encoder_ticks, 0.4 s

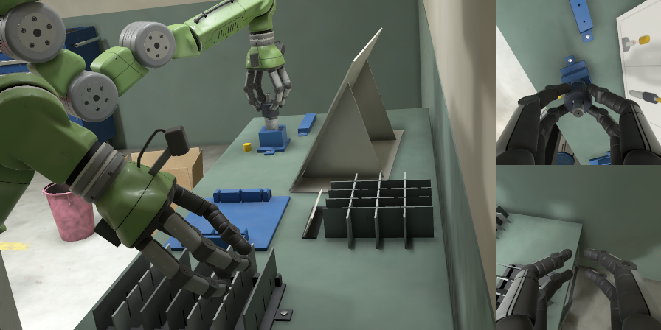R joints 23 -20 85 63 59 -107 96, 599 -303 167, 69 16 -71, 23 -97 0, 17, tips 18 -16 146, 18 17 146, -18 17 146, -18 -17 146. L joints 50 31 73 1 50 -134 158, 434 615 115, 0 0 -100, 93 -37 0, 24, tips 19 20 147, 18 -21 147, -18 -21 148, -18 21 148. Torso joints 640. Base. Camera 798 -843 469, -27 91 -32, 96 25 -12
2311,1819,3014,2761,2720,825,3141,17,18,-16,146,18,17,146,-18,17,146,-18,-17,146,2616,2403,2882,2063,2613,527,3843,24,19,20,147,18,-21,147,-18,-21,148,-18,21,148,640,0,0,2048

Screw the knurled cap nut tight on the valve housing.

2311,1819,3013,2761,2720,825,3141,17,18,-17,146,18,17,146,-18,17,146,-18,-17,146,2616,2395,2855,2116,2641,487,3550,7,19,8,141,18,0,137,-18,2,137,-18,-2,137,640,0,0,2048
